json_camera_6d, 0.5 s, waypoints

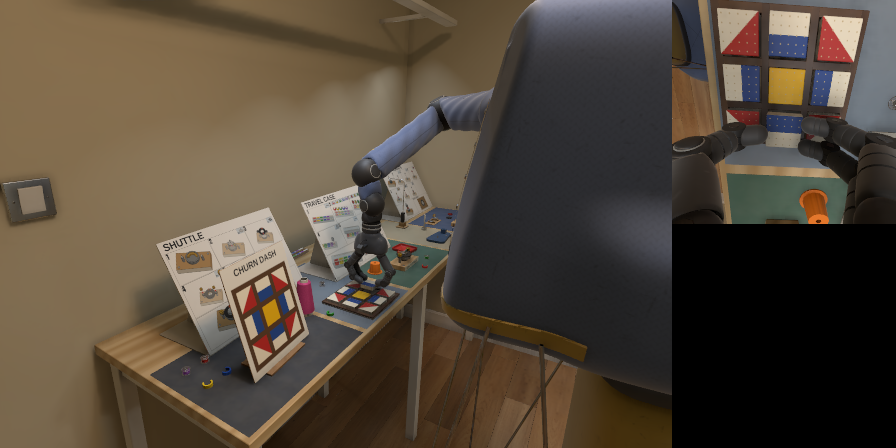R 110 192 1259, 0 96 28, -83 -16 54, 37, tips 0 -31 159, 15 29 160, -15 28 161. Base. Camera 579, 0 -96 -29
{"arm": {"position": [0.110, 0.192, 1.259], "rotation": [-0.558, 0.234, -0.796, -0.830, -0.159, 0.535], "gripper": 0.037, "thumb": [0.000, -0.031, 0.159], "index": [0.015, 0.029, 0.160], "middle": [-0.015, 0.028, 0.161]}, "base": [0.000, 0.000, 0.000]}

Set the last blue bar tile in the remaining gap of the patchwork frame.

{"arm": {"position": [0.110, 0.205, 1.263], "rotation": [-0.541, 0.236, -0.807, -0.841, -0.153, 0.519], "gripper": 0.022, "thumb": [0.000, -0.027, 0.158], "index": [0.015, 0.028, 0.159], "middle": [-0.015, 0.024, 0.159]}, "base": [0.000, 0.000, 0.000]}
